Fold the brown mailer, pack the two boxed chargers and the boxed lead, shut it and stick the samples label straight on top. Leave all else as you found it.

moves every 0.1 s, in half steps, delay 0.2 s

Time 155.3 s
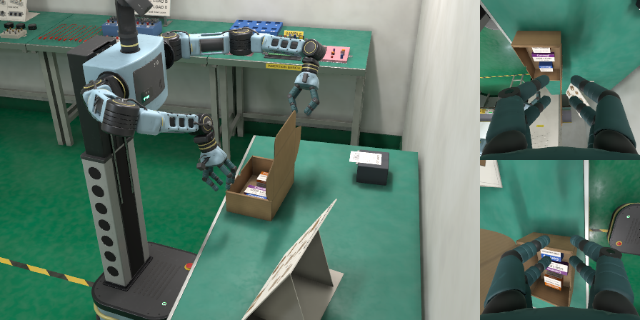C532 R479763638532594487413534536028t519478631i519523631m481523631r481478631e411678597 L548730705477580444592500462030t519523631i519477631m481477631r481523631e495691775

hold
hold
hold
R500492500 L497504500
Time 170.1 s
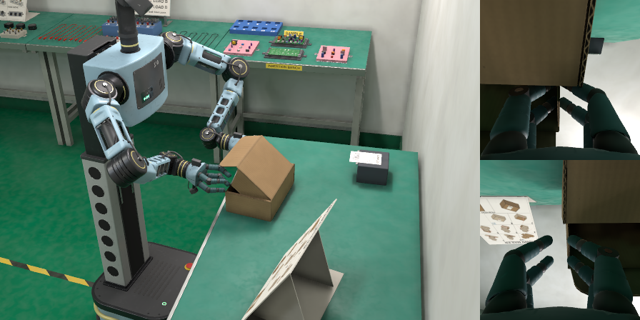C532 R479766645591512460540500592020t519482631i519519631m481519631r481482631e406722601 L515767696593507463536503593000t519504629i519492629m481492629r481504627e489721774

R559424457543500593500t500507498i500490497m500490497r500511496e493378473
R572422478546498596500t500497502i500503502m500503502r500496502e540388494
R582424491548498597500
R589432512549500601500
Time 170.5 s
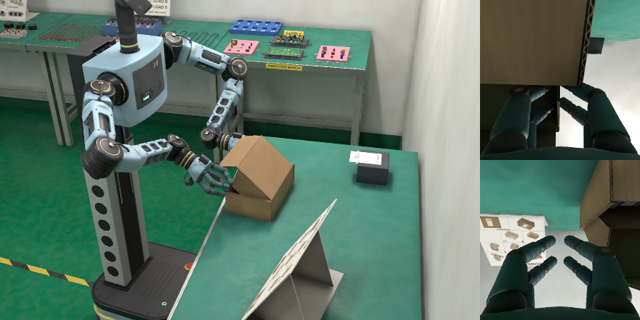C532 R481760629576554464541503591011t519486630i519514630m481513629r481488630e396704592 L514767696593507464536503593000t519504629i519492629m481492629r481504627e489721774

R594444539551500603500
R591462573546498593500 Li500537469m500530481r500466468
R586482601538498570500
R579500619526498545500
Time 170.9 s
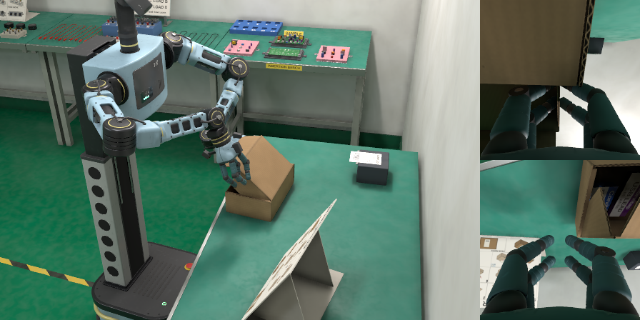C532 R495751627533593482541503591015t519484631i519516631m481515631r481485631e413691596 L514767696593507464536503593000t519504629i519492629m481492629r481504627e489720774

R575512626
R556520608e579512605
R525526572
R500524537 Lt500488493i500521487m500517492r500480486
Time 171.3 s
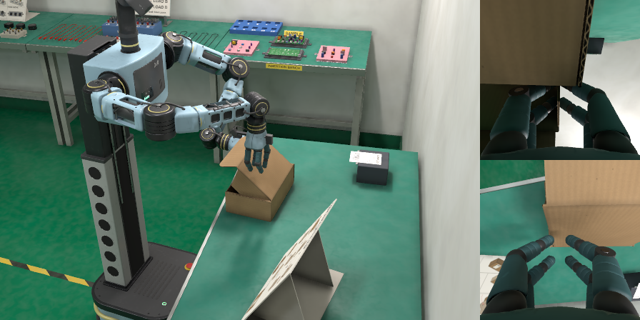C532 R508749645501600500540500592015t519484631i519516631m481516631r481484631e437691617 L515767696593507463536503593000t518504629i519492629m481492630r481504626e489721774

Lt500499500i500499500m500501500r500501500
R493508501 Lt500502500i500498500m500498500r500502500
R496504499 Lt500504500i500496500m500496500r500504500
Lt500513500i500489501m500489500r500512502
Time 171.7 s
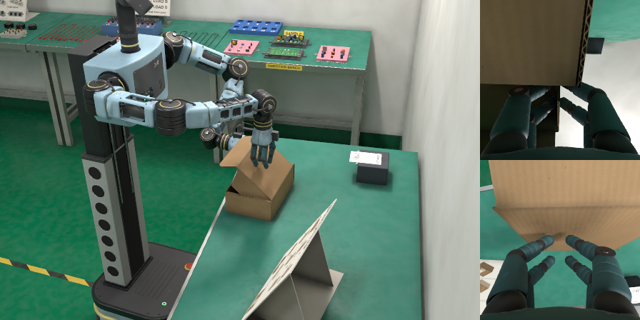C532 R511753655500600500540500592015t519484631i519516631m481516631r481484631e441692624 L514767696593507463537503593000t518505629i519492629m481491630r481505627e489721774

Lt500516500i500487501m500488500r500517503
Lt500515501i500491502m500491501
Lt500506501i500496501r500506502
L493496504t500500501
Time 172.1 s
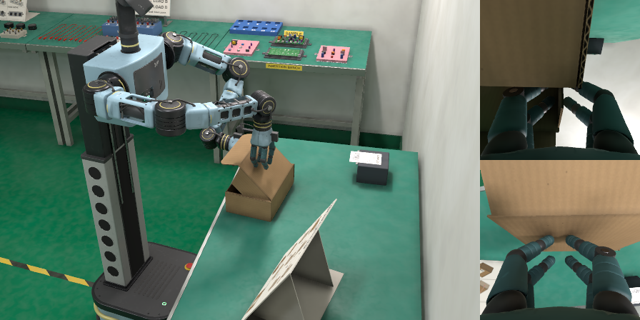C532 R511753655500600500540500592015t519484631i519516631m481516631r481484631e441693623 L515768696593507464536503593018t518517630i519482630m481483630r481515628e489721774

Rt500499500 L483494511504504501500r500499501
L462490524506506503500e496498533
L433484537506508503500e482516555
Rt500499500 L438484560t500495500i500504500m500505500r500496500e475516579
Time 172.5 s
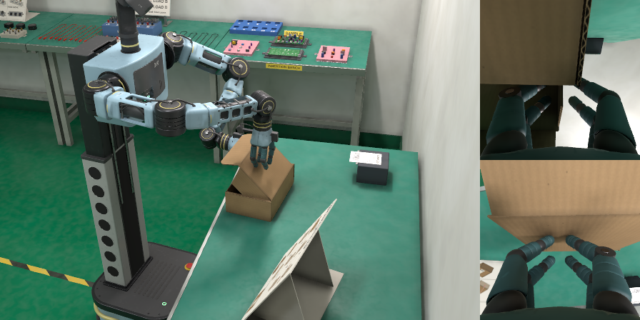C532 R511753655500600500540500592015t518484631i519516631m481516631r481484631e441693623 L514767696593507464536503593028t518523631i519478631m481478631r481522630e489720774

L477490589501502501500
L524486596510500518500t500495500i500504500m500505500r500496500
L557468579523500548500t500497499i500505499m500505499r500496499
L560442545535498576500t500489496i500516494m500516494r500484494e493372596
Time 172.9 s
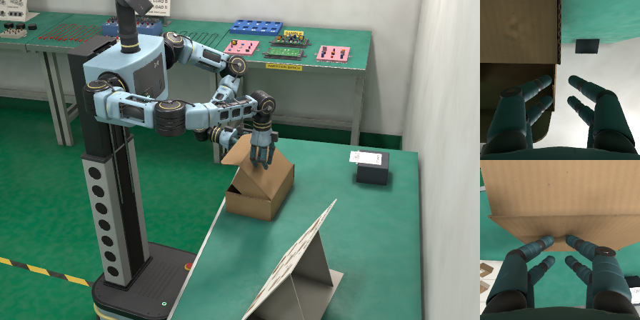C532 R511753655500600500540500592015t518484631i519516631m481516631r481484631e441693623 L506766703591511461540500592023t518520631i519480631m481480631r481520631e486721786

Rt501500500 L544420509538500590500t500497499i500504499m500505498r500496499
L515408484538500596500t500502501i500498501m500497501r500502501
L481404471539502600500i500493503r500507503
L451408461542502606500
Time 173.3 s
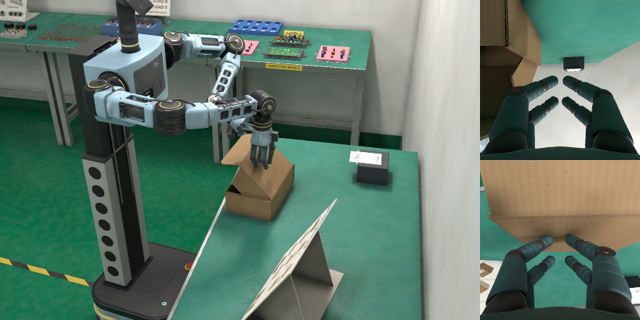C532 R511753655500600500540500592016t518483631i519516631m481516631r481484631e441693623 L516760716582546467538498592003t518511629i519491628m481492628r481509628e484704802

L432422450542502608500
L419440432541502601500e547442375
L414460413532502582500
L411478399522502558500
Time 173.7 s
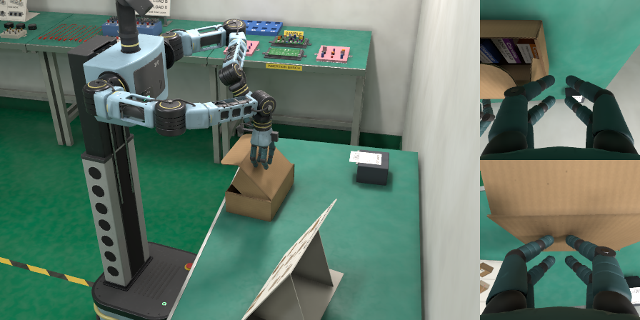C532 R511753655500600500540500592016t519484631i519516631m481516631r481484631e441693623 L511747711543589483538499592015t518516631i519485631m481485631r481516631e489689796

L408492391513502532500
L418500400
L443504433
Rt499500500
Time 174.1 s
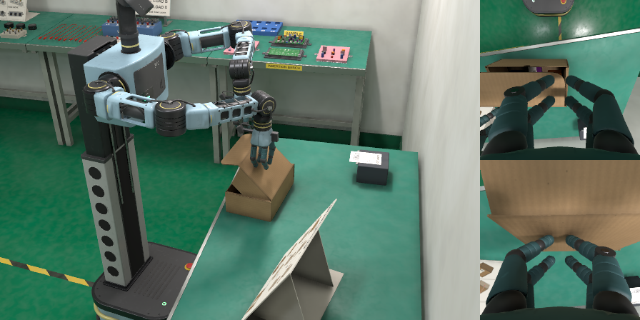C532 R511753655500600500540500592016t519484631i519516631m481516631r481484631e441693623 L497743697507600497540500592015t518516631i519484631m481484631r481516631e494684775

hold
hold
hold
hold
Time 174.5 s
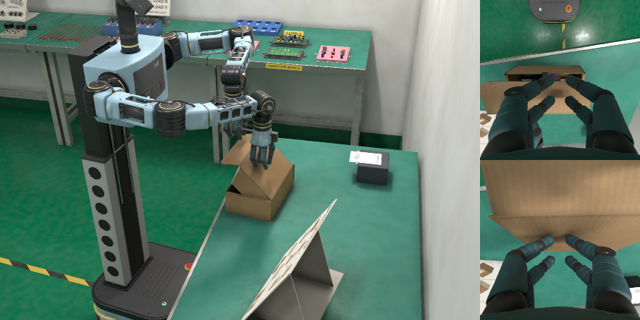C532 R511753655500600500540500592015t518484631i519516631m481516631r481484631e441693623 L490743688505600498540500592015t518516631i519484631m481484631r481516631e495685765

hold
hold
Ri500501500 L497498503
hold
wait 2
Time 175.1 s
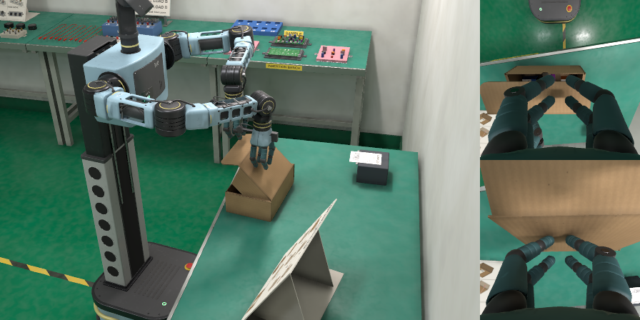C532 R511753655500600500540500592015t518484631i519516631m481516631r481484631e441693623 L490743688505600498540500592015t518516631i519484631m481484631r481516631e495685765

R497498500500498500500 L497518497500498500500
L499536496
L500546494497498494500e501516493
R497500500 L504546496496498490500e501512499
L508542494493498485500
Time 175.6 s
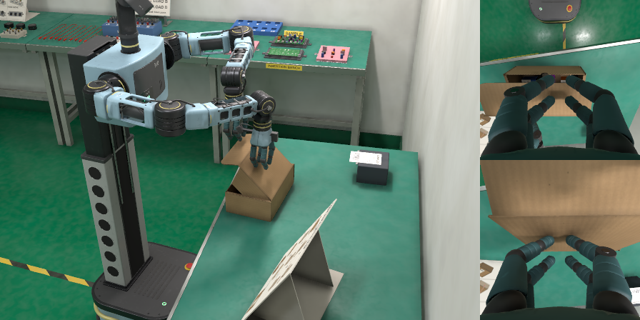C532 R511753655500600500539500592016t518484631i519516631m481516631r481484631e441693623 L490746688505600498539500592015t518516631i519484631m481484631r481516631e495686765

L514538494493500485500
R497504500 L515538493493500482500
R497510500 L515540493493500482500
R494522500i500499500 L510546496491500480500m500499500
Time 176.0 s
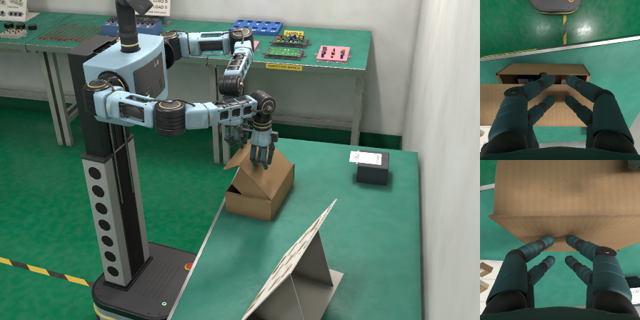C532 R511753655500600500539500592016t518484631i519516631m481516631r481484631e441692623 L491752687510599496538500592015t518516631i519484631m481484631r481516631e495688765

R493530501 L506552497491500480500
R493536501i500500501 L500552500493500482500m500499501r500500501
R492538503t501500500 L496550501494500486500m500499501
R492536503 L492542503494500489500
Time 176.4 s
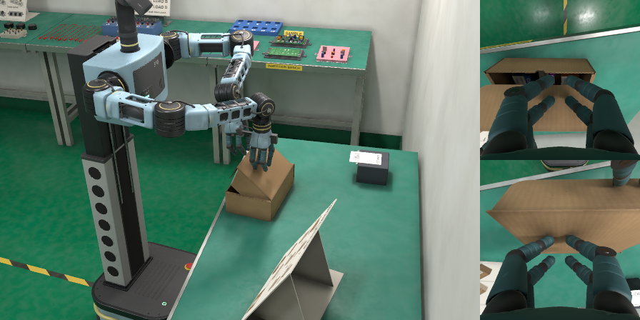C532 R511756655500600500539500592015t518484631i519516631m481516631r481484631e441694623 L494760686522597491538500592015t518516631i519484631m481484631r481516631e495691764

R492534503i500502501 L490538504
R490534504t500499501 L487536504496500493500
R486534506 L485534507497500494500m500499500e500510497
R486536506i500503501 L475522514
